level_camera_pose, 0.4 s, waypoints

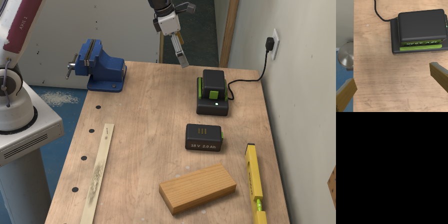R 94 787 1224, 39 92 2, 8 -2 -100, 136. Camera 1804, 3 65 76, 100 -5 0
R523697556539592502508498400136

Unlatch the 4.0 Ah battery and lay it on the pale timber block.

R542700539547588498496500400136
